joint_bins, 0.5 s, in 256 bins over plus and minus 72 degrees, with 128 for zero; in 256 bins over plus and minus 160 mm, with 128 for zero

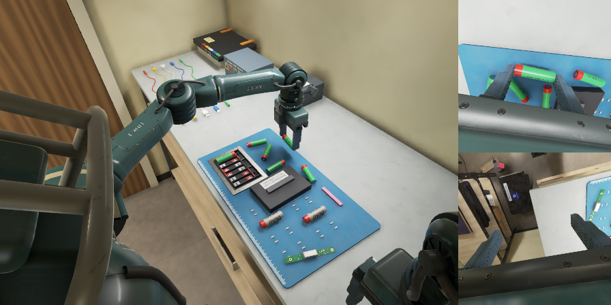R joints 137 50 -106 112 -55 98 -120, 362 -205 239, 0 0 -100, 0 100 0, 110. L joints 101 30 -110 46 -73 86 7, 621 312 62, 0 -1 -100, -12 -99 1, 64. Torso joints 316. Base. Camera 190 -206 634, 29 68 -68, 87 -48 -10

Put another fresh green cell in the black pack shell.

128 128 128 128 128 128 128 255 139 151 124 167 125 125 104 125 128 128 128 128
